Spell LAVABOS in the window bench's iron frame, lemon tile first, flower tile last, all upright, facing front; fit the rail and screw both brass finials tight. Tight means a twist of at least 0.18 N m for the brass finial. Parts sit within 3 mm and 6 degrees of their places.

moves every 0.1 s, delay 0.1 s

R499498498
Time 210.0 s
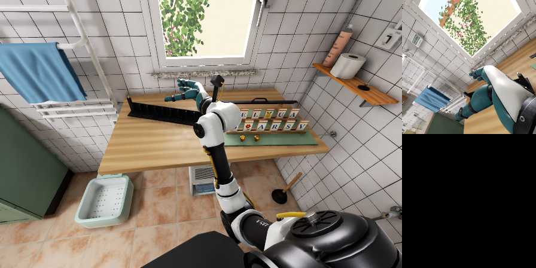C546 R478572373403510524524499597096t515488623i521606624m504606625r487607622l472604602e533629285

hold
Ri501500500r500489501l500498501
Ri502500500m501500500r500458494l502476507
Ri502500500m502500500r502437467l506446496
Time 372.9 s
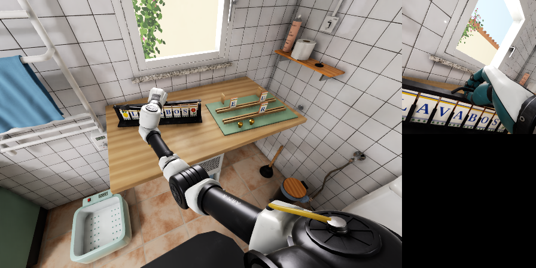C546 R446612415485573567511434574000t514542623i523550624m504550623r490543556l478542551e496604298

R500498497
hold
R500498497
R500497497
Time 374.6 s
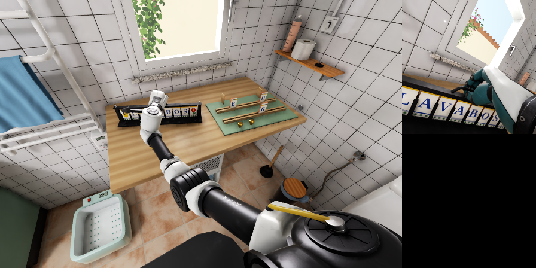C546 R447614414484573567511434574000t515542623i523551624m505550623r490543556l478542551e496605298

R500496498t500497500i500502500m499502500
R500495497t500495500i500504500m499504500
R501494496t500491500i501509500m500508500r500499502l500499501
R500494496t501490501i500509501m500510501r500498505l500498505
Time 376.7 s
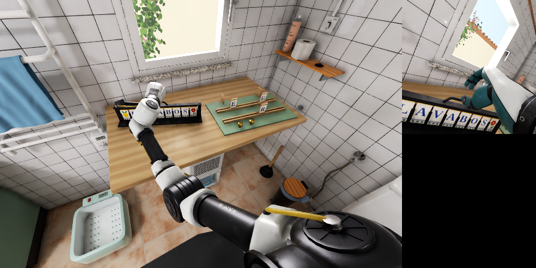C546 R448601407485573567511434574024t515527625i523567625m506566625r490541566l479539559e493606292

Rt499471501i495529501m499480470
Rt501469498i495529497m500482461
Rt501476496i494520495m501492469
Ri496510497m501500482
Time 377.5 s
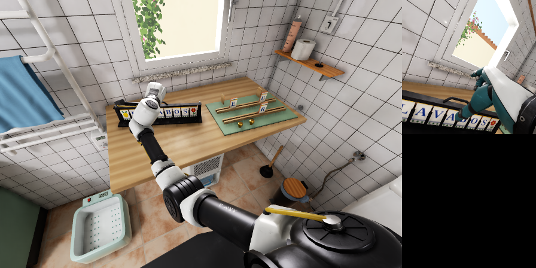C546 R448601407485573567511434574072t515488623i515606624m506543575r490541566l479539559e493606292

R521498499497496498500t500516502i500489502
R542499499493491495500t500515501i500489501
R557498499491488493500t500510500i500488500
R560498499491486492500t500508499i500489499
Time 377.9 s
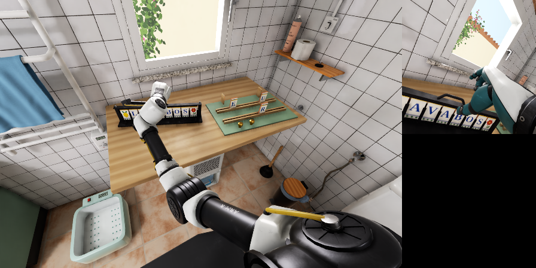C546 R458601407483577561503438578050t516504625i515594626m506544574r490541566l479539559e499611293

R559499499491486492500t500511500i500488500
R558499499491486492500t500512500i500487500
R557499499490486492500t500511500i500488500
R558498499490486492500t500499500i500498500
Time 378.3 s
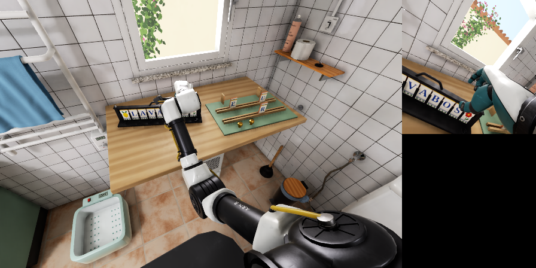C546 R481602407481585549483448584030t515516625i515578625m506544574r490541566l479539559e517615300

R559498499490486492500t500505499i500493499m500500498r500500498l500501499
R559499498490486492500t500502500i500497500m501500500r500499500l500500501
R559499499490486492500t500504500m500500501l500500501
R558499499490487493500t500503500i500497500m500500501
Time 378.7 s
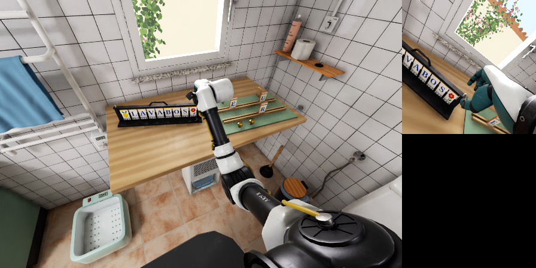C546 R504602407483592534462462584022t515520624i515572625m506543574r490540566l479539559e543612309

R559499499491487493500t500511498i501489498m500500497r500501498l500501498
R558499499491486493500t500503500i500498500m500500499r500501500l500501500
R559499499490486493500t499498501i499504501m500500501
R559499499490486493500t499494501l500500501
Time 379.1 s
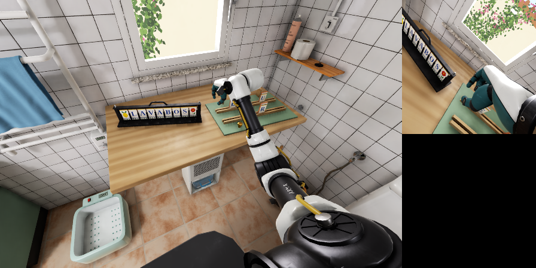C546 R526603407488597520444477580014t515526624i516567625m506543573r490540565l479540559e566601313

R558500499490487493500
R558500499491487493500
R557504499492488493500
R556511499493489494500
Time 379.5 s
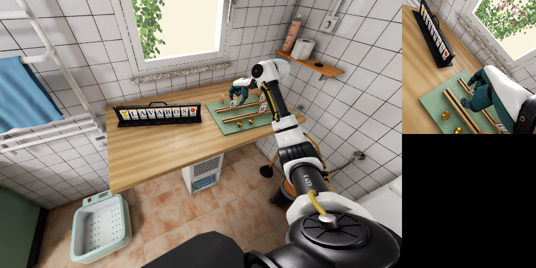C546 R549604407495600506429492570021t515521625i515572626m506543574r490541566l478540560e576589317

R551522498495493496500
R545530498497496498500
R528525498
R513511498500500499500
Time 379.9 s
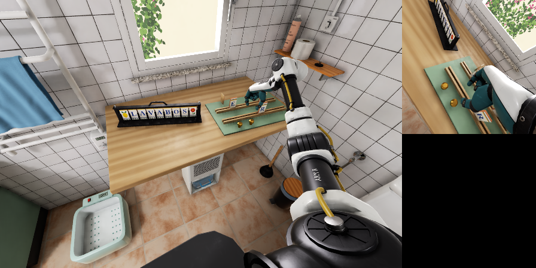C546 R568613407499600500423500564021t515521625i515572626m506543574r490541566l478540560e578585317

hold
hold
hold
hold
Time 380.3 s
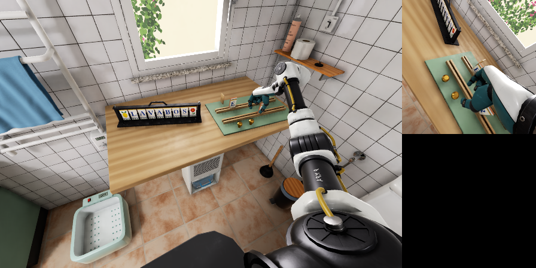C546 R570615407500600500423500564021t515521625i515572626m506543574r490541566l478540560e579585317

R499513498
R499528498
R499539497
R500537498t500507500i500494500
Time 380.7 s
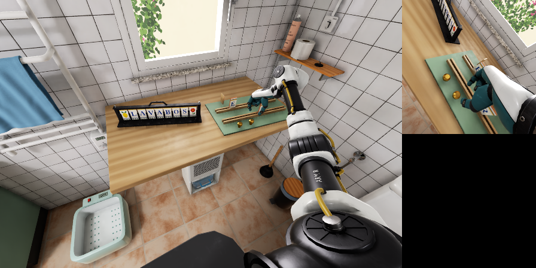C546 R569622407500600500423500564021t515521625i515572626m506543574r490541566l478540560e578588316

R499530498
R499521498t500506500i500493500
R499510498t500505500i500493500
Rt501500500i500496500
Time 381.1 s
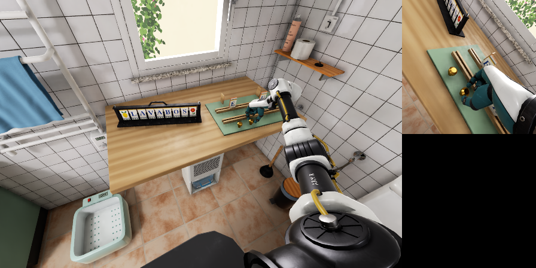C546 R569633407500600500423500564012t515527625i515566626m506543574r490541566l478540560e577591315

Rt501505498i501495498m500500499
Rt501510497i501491497m500500497r500500497l501500498
Rt501513496i502489496
Rt501512497m500500497r500500497l501500497
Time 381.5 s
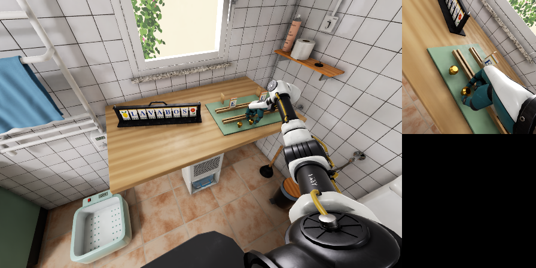C546 R569634407500600500423500564011t515528624i515564625m506544572r490541565l479540558e577591315

Rt501512497i502489497m500500497r500500497
Rm500500497r500500497l500500498
Rm500500497r500500497l500500498
hold
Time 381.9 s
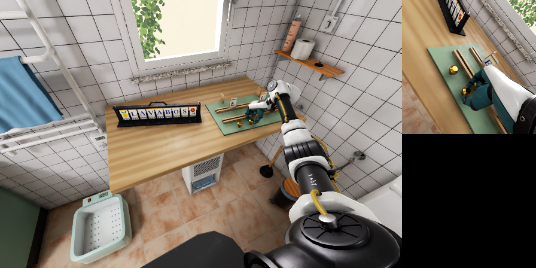C546 R569634407500600500423500564010t515528624i516564625m507544569r490540561l479540556e577591315

Rm500500497r500500497l500501498
hold
Rm500500497r500501498l500501498
hold
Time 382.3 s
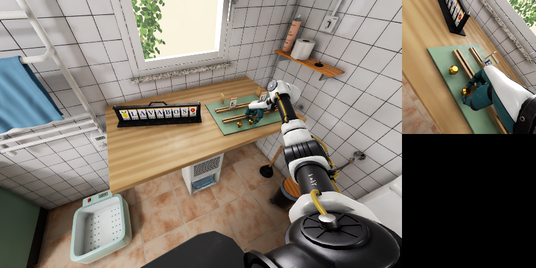C546 R569634407500600500423500564011t515528624i516564625m507544565r490541558l479541553e577591315

hold
R499476498m500501498r499501499l500501498
R499455498
R500439498
R498441497r500501499
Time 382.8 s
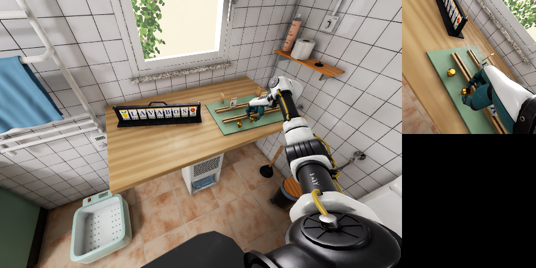C546 R569624407500600500423500564011t515528624i516564625m507545563r490542557l478542551e579587316

R492442499
R482447502500501500500
R467462505500503500500
R454478507500505500500
